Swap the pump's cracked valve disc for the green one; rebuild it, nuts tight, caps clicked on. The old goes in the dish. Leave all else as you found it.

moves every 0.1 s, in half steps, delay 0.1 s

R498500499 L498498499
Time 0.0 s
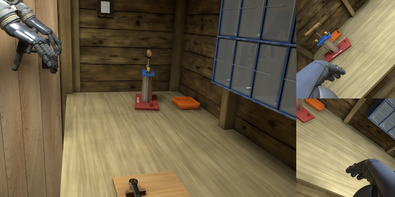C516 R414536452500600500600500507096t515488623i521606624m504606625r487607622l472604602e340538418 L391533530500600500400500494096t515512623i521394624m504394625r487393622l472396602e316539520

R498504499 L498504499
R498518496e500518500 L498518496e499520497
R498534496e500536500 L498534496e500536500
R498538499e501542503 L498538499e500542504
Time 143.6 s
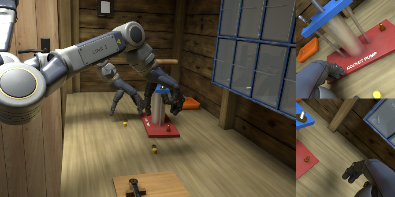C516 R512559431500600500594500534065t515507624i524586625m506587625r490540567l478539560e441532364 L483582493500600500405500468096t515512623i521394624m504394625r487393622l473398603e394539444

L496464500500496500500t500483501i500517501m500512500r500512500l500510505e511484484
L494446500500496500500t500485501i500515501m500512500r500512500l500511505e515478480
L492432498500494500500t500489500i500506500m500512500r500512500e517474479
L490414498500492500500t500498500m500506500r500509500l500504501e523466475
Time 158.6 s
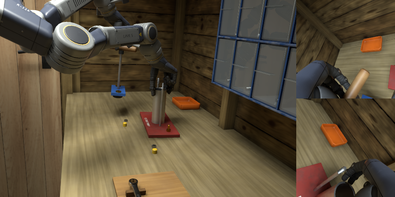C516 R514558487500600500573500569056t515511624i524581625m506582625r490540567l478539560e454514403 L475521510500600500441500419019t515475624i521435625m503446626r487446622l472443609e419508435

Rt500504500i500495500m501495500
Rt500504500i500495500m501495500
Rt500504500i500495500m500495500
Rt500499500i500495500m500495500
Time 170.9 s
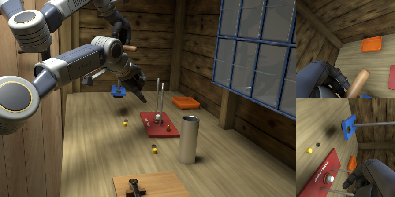C516 R497561466568573511484500599015t515526624i515568626m506544574r490540566l478539560e432541370 L475521510500600500441500419019t515475624i521435625m504446626r487446622l472443609e419508435

R508540554502502490500
R520538551500500494500
R526536551500500494500
R524530547
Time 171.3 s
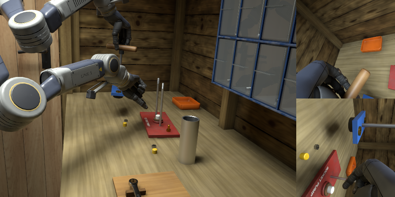C516 R501570479572569511485500599015t515526624i515568626m506544574r490540566l478539560e435541379 L475521510500600500441500419019t515475624i521435625m504446626r487446622l472443609e419508435

R521526539500500496500
R515516527502500496500
R507510516
R502502506500500498500 Lt501487497
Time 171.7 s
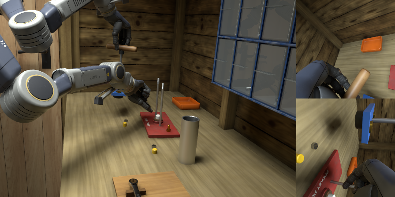C516 R504575485573567512485499599015t515526624i515568626m506544574r490540566l478539560e437539385 L475521510500600500441500419019t515475624i521435625m504446626r487446622l472443609e419508435

R500500500
hold
Lt499487497i500501500m501512493
hold
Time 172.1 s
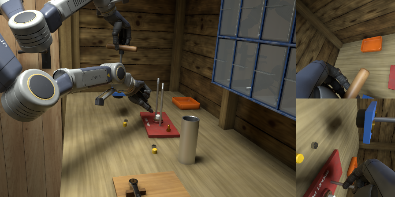C516 R505575485574567511485500599015t515526624i515568626m506544574r490540566l478539560e437539385 L475521510500600500441500419019t516475624i521435625m504446626r487446622l472443609e419508435

hold
Lt499488497i500503499m499510495
R498498498
Lt499487497m500511494
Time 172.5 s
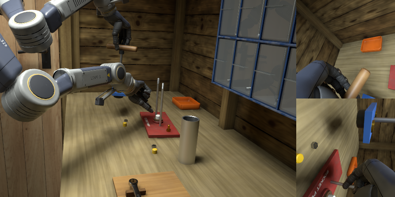C516 R505575485574567511485500599015t515526624i515568626m506544574r490540566l478539560e438539385 L475521510500600500441500419019t516475624i521436624m504446626r487446622l472443609e419508435

hold
hold
hold
hold
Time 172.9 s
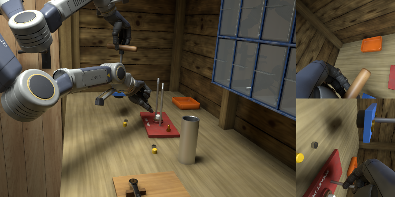C516 R505575485574567511485500599015t515526624i515568626m506544574r490540566l478539560e437539385 L475521510500600500441500419019t516475624i521436624m505446626r487446622l472443609e419508435

hold
R500500500
R512512500
R524522503
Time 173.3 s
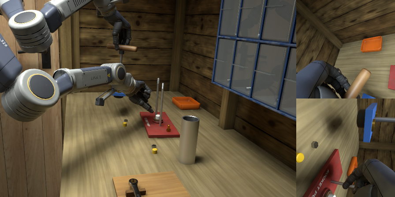C516 R506576485574567511485500599015t515526624i515568626m506544574r490540566l478539560e438538386 L475521510500600500441500419019t516475624i521436624m505446626r487446622l472443609e419508435

R526524505
R522522505
R518518503
R512512500
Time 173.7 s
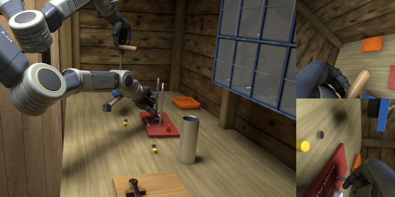C516 R512581486573567511485500599015t515526624i515568626m506544574r490540566l478539560e441536389 L475522510500600500441500419019t516475624i521436624m505446626r487446622l472443609e419508435

R506504500
R500502500
hold
Rt500504500i501494499
